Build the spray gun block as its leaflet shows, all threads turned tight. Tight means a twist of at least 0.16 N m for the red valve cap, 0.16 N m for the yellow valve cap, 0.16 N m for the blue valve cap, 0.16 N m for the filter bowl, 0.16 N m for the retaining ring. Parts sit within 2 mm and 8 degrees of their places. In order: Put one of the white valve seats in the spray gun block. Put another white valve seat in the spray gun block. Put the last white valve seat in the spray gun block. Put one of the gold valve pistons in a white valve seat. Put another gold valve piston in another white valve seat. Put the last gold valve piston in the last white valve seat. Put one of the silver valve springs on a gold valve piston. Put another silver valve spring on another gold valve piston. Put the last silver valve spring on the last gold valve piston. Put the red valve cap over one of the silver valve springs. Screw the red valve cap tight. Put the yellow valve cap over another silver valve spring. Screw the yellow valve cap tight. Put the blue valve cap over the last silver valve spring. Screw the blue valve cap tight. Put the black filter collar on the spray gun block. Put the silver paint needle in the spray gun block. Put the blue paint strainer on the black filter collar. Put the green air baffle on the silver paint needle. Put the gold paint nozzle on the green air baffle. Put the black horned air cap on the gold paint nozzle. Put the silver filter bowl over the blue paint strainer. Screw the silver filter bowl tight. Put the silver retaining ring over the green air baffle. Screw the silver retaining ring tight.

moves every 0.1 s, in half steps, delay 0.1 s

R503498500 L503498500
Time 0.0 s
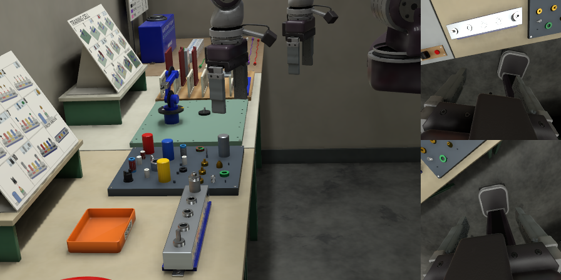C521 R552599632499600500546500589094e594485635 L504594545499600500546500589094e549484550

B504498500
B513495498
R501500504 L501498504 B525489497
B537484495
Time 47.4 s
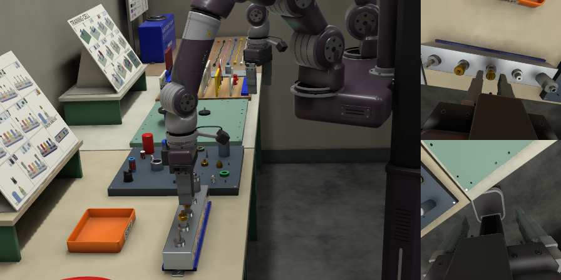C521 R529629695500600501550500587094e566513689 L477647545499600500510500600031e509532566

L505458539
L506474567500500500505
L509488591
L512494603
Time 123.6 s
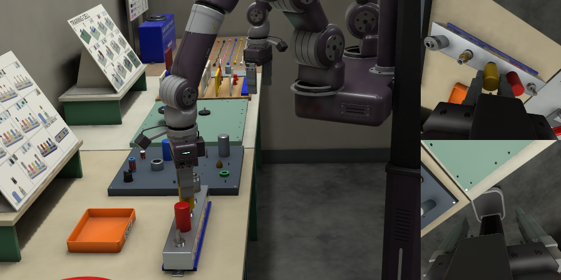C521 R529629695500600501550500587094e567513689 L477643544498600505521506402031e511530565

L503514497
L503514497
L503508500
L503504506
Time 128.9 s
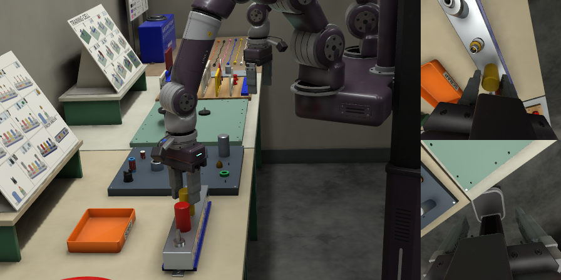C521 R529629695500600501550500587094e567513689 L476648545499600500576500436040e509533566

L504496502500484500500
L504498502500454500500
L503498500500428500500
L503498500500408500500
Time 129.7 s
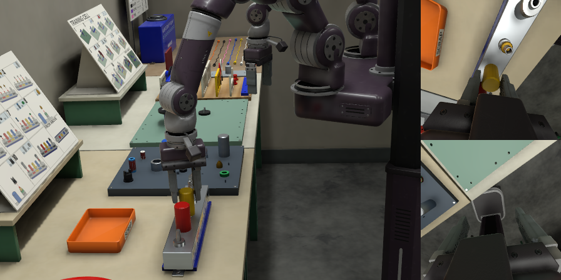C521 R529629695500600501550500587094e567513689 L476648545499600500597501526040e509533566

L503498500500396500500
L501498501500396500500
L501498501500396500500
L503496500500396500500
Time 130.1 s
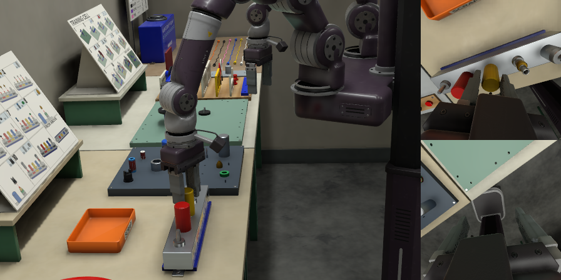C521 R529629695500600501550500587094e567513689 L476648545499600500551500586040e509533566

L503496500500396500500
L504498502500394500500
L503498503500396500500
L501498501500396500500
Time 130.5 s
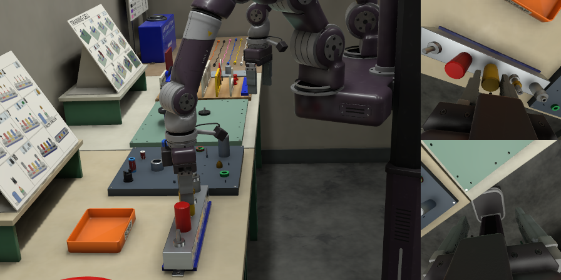C521 R529629695500600501550500587094e567513689 L477648545499600500477500597040e509533566

L503498500500396500500
L503498500500396500500
L503498500500396500500
L501498501499396501500
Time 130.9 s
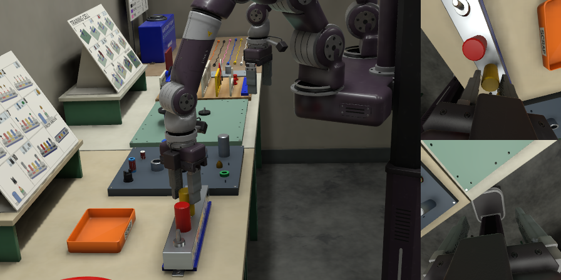C521 R529629695500600501550500587094e567513689 L476648544500600500415500553040e509533566

L501498501499396501500
L503498500501394501500
L503498500501396501500
L503498500500396500500
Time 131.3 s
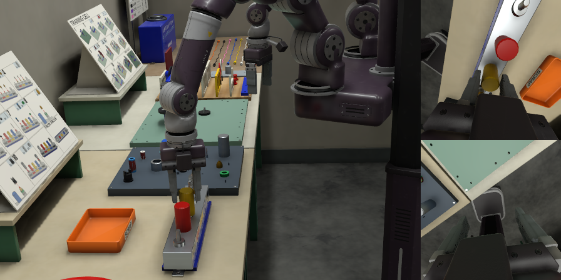C521 R529629695500600501550500587094e567513689 L476648544499600500402499479040e509533566

L501498501500408500500
L501498501500428500500
L504498502500454500500
L503496500500480500500
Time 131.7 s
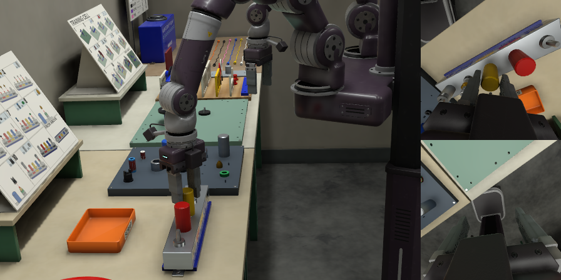C521 R529629695500600501550500587094e567513689 L476648544499600500432500427040e509533566

hold
hold
L504498502499500501460
hold
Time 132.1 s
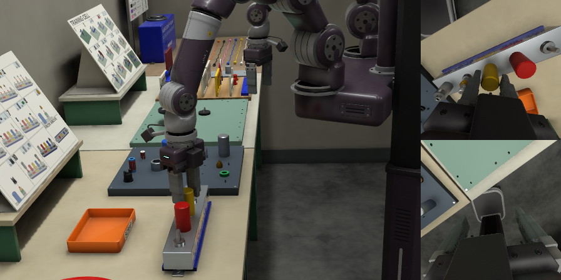C521 R529629695500600501550500587094e567513689 L476648544499600500436500423040e509533566

L501498501
hold
L501498501500518500500
L501498501500546500500
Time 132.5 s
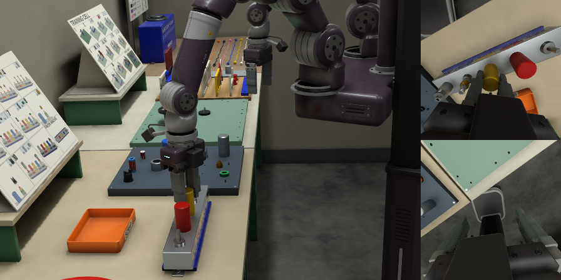C521 R529629695500600501550500587094e567513689 L477648544499600500435499424031e509533567

L501498501500572500500
L501498501500592500500
L501498501500602500500
L501498501500604500500
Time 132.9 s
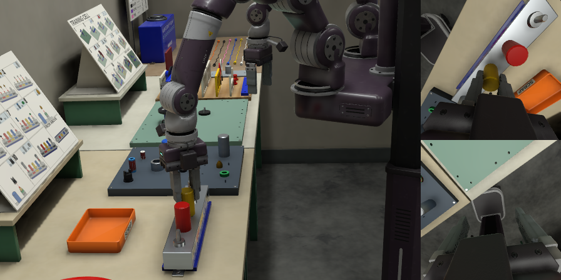C521 R529629695500600501550500587094e567513689 L477648544499600500404499471031e509533567

L501498501500604500500
L501498501500604500500
L501498501500604500500
L501498501500604500500
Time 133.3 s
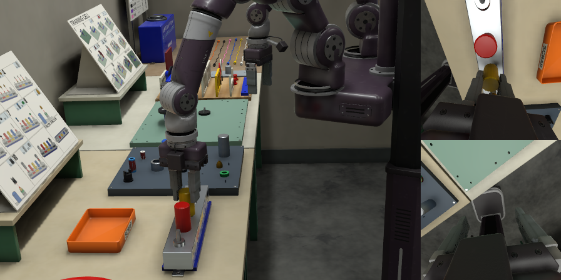C521 R529629695500600501550500587094e567513689 L477648545499600500416499554031e509533566

L501498501500606500500
L501498501500606500500
L501498501500604500500
L501498501500604500500
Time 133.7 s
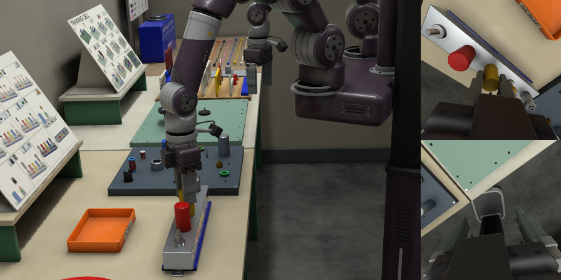C521 R529629695500600501550500587094e567513689 L477648545499600500469500595031e509533566

L501498501500604500500
L501496501500606500500
L501496501500604500500
L501496501500604500500
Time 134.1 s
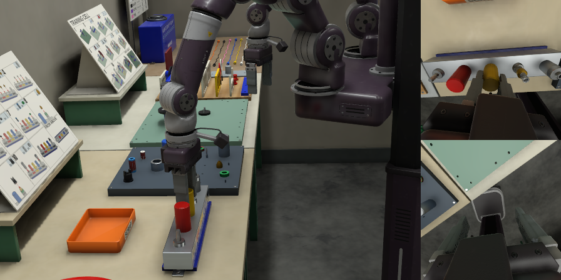C521 R529629695500600501550500587094e567513689 L477648545499600500544500590031e509533566

L501496501500604500500
L501496501500606500500
L503496500500604500500
L503496500500604500500
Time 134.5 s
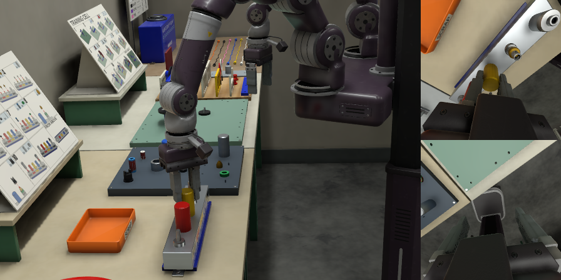C521 R529629695500600501550500587094e567513689 L477648545499600500597501524031e509533567

L501496501500604500500
L501496501500606500500
L501496501500594500500
L501496501500572500500
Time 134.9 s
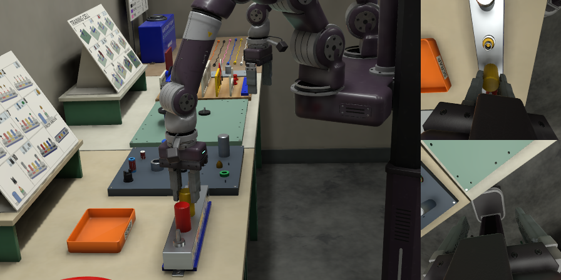C521 R529629695500600501550500587094e567513689 L477648545499600500591500459031e509533567

L501496501500546500500
L501496501500520500500
hold
L501496501500500500500
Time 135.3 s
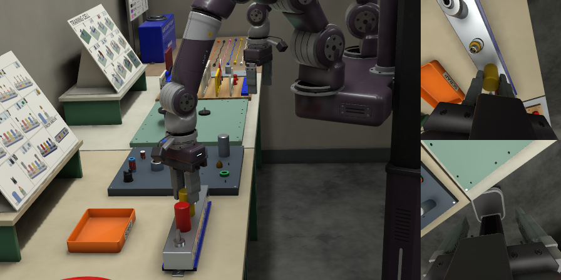C521 R529629695500600501550500587094e567513689 L477648545499600500576500435031e509533567

hold
hold
L501496501500500500510
L501496501500500500509
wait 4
L503498500500484500500
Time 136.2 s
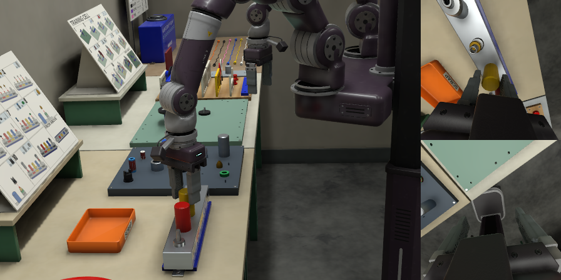C521 R529629695500600501550500587094e567513689 L476648545499600500576500435040e509533567

L503498500500454500500
L503498500500426500500
L503498500500408500500
L504498502500400500500
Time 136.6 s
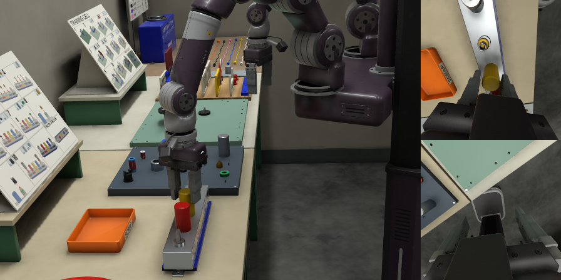C521 R529629695500600501550500587094e567513689 L476648544499600500592500461040e509533567

L504498502500398500500
L503498500500394500500
L501498501500396500500
L501498501500396500500
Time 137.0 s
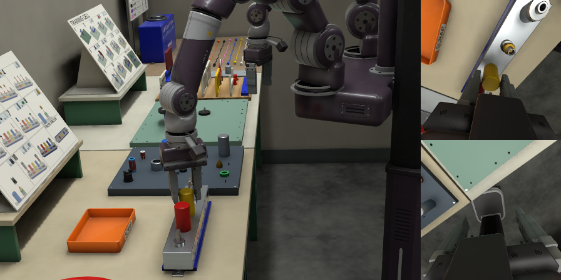C521 R529629695500600501550500587094e567513689 L477648544499600500594500535040e509533566

L503498500500396500500
L503498500500396500500
L503498500500396500500
L501498501500396500500
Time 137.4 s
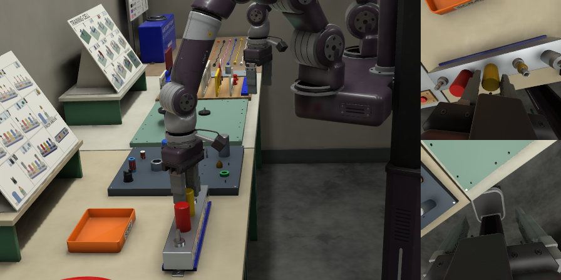C521 R529629695500600501550500587094e567513689 L476648544499600500543500590040e509533566

L501496501500396500500
L501496501500396500500
L504498502500396500500
L504498502500396500500
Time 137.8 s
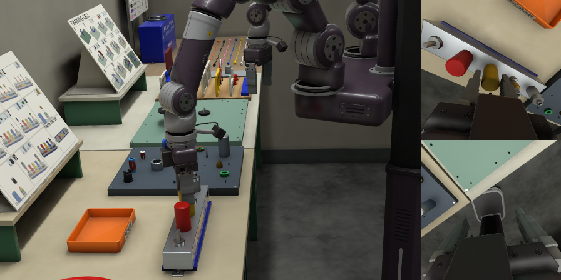C521 R529629695500600501550500587094e567513689 L476648544499600500468500595040e509533566

L503498500500398500500
L503498500500396500500
L503498500500396500500
L501498501499396501500
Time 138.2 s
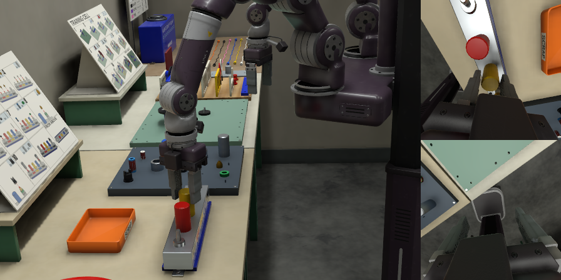C521 R529629695500600501550500587094e567513689 L477648544500600500411500545040e509533566

L501498501499396501500
L503498500500396500500
L503496500500396500500
L503498500500406500500
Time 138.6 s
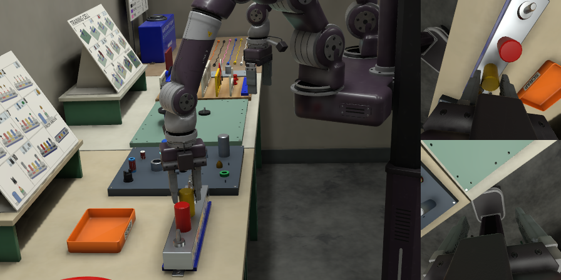C521 R529629695500600501550500587094e567513689 L476648544500600500404499471040e509533567

L501498501499428501500
L501498501499456501500
L501496501501480501500
hold
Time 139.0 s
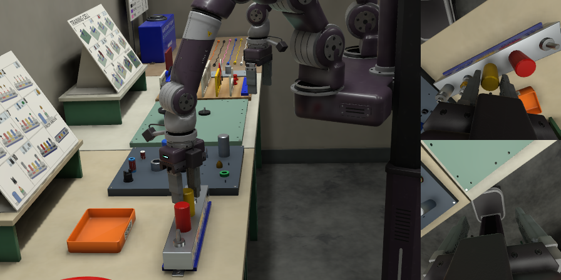C521 R529629695500600501550500587094e567513689 L476648544499600499434499425040e509533567

L503498500
L503498500500502500460
L504498502
hold
